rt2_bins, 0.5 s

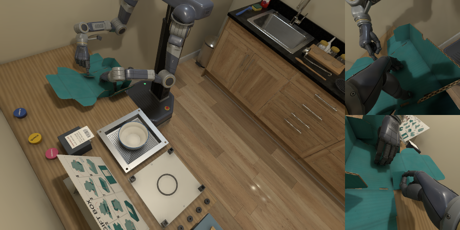R 511 -107 816, 9 15 -98, 52 83 18, 0, tips 32 79 94, 29 111 121, 5 40 64, -10 38 59, -22 38 54. L 447 72 796, 1 -1 -100, -1 100 -1, 79, tips 15 1 124, 21 -93 125, 4 -94 125, -13 -95 122, -28 -96 107. Base. Camera 866 847 1814, -49 -30 -82, -74 64 21

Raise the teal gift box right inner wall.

0 94 94 155 148 115 77 255 128 128 128 127 127 128 128 128 128 128 128 128 128 128 128 128 128 128 128 128 128 49 128 128 128 128 128 128 128 128 128 128 128 128 128 128 128 128 128 128
